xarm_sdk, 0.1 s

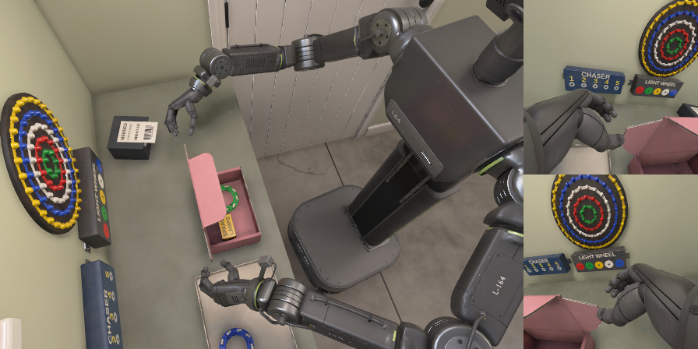R 578 -317 207, 27 72 -64, 94 -35 0, 28, tips 13 19 105, 17 59 106, 3 59 106, -11 60 102, -23 62 92. L 631 55 199, 5 -77 -64, -100 -6 0, 28, tips 12 -19 105, 20 -59 105, 5 -60 105, -8 -34 55, -18 -33 50. Base. Camera 637 214 1005, -23 -37 -90, -91 42 5
right.set_servo_cartesian([578.1, -316.9, 207.4, 179.6, -50.1, 69.6])
right.set_gripper_position(294)
right.move_thumb(12.9, 19.0, 104.6)
right.move_index(17.4, 59.4, 105.5)
right.move_middle(3.5, 59.5, 105.7)
right.move_ring(-10.6, 59.9, 101.7)
right.move_little(-22.8, 62.3, 91.8)
left.set_servo_cartesian([631.2, 54.6, 198.7, 180.0, -50.2, -86.4])
left.set_gripper_position(298)
left.move_thumb(12.4, -18.9, 104.6)
left.move_index(19.9, -59.3, 105.3)
left.move_middle(5.0, -60.1, 105.1)
left.move_ring(-8.1, -34.0, 55.4)
left.move_little(-17.9, -32.8, 49.8)
base.move(0.0, 0.0, 0.0)

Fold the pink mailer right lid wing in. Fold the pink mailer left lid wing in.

right.set_servo_cartesian([581.8, -311.3, 201.5, 179.6, -50.2, 69.7])
right.set_gripper_position(295)
right.move_thumb(13.0, 18.6, 104.6)
right.move_index(17.4, 59.3, 105.5)
right.move_middle(3.5, 59.4, 105.7)
right.move_ring(-10.6, 59.5, 102.3)
right.move_little(-22.9, 62.7, 91.8)
left.set_servo_cartesian([631.0, 50.2, 194.9, 179.9, -50.1, -86.3])
left.move_thumb(12.2, -19.4, 104.8)
left.move_index(20.0, -59.5, 105.9)
left.move_ring(-8.1, -34.1, 55.4)
left.move_little(-17.7, -33.1, 50.5)
base.move(-0.2, 0.0, 0.0)
